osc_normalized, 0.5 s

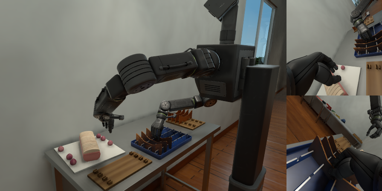R 388 46 55, -4 8 -100, -24 97 8, 0, tips 13 32 104, 17 46 105, 3 43 105, -11 40 102, -24 42 92. L 433 371 194, 18 -18 -97, -69 68 -26, 16, tips 13 -25 105, 18 -54 105, 4 -54 105, -11 -54 102, -24 -55 92. Base. Camera -287 907 572, 67 -71 -23, -73 -69 2

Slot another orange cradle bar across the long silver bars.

[0.001, 0.003, -0.027, -0.001, 0.001, -0.006, 0.92, 0.002, -0.071, 0.020, 0.004, 0.043, 0.012, -0.002, 0.029, 0.005, -0.007, 0.021, 0.003, -0.001, 0.011, 0.000, 0.000, 0.000, 0.000, 0.000, 0.000, 0.000, 0.61, 0.000, 0.000, 0.000, 0.000, 0.000, 0.000, 0.000, 0.000, 0.000, 0.000, 0.000, 0.000, 0.000, 0.000, 0.000, 0.000, 0.000, 0.000]
